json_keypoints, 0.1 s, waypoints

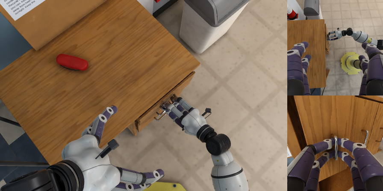R 713 -29 86, 69 58 -42, -33 -27 -91, 0, tips 29 -3 231, 29 5 232, -29 11 234, -29 -8 232. L 446 165 625, 33 -48 -81, -81 -58 1, 202, tips 29 117 235, 29 -117 234, -29 -117 234, -29 117 234. Camera 386 122 1396, 27 -1 -96, -2 -100 0
{"right": {"points": [629.9, -98.6, 136.9, 716.4, -25.9, 95.2, 709.9, -31.3, 77.0], "thumb": [29.4, -3.0, 231.0], "index": [29.5, 5.0, 231.6], "middle": [-29.5, 11.2, 233.6], "ring": [-29.5, -7.6, 231.7]}, "left": {"points": [405.7, 222.9, 722.0, 355.7, 100.5, 626.1, 536.1, 229.2, 623.8], "thumb": [29.5, 116.9, 234.5], "index": [29.5, -116.9, 234.5], "middle": [-29.5, -116.9, 234.5], "ring": [-29.5, 116.9, 234.5]}}

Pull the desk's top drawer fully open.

{"right": {"points": [613.4, -115.2, 136.4, 700.1, -42.3, 95.3, 693.5, -48.2, 76.3], "thumb": [29.4, 12.0, 222.9], "index": [29.5, -19.1, 217.7], "middle": [-29.5, -20.2, 217.6], "ring": [-29.5, 19.3, 217.7]}, "left": {"points": [405.5, 222.7, 722.2, 355.5, 100.3, 626.2, 535.9, 229.1, 624.1]}}
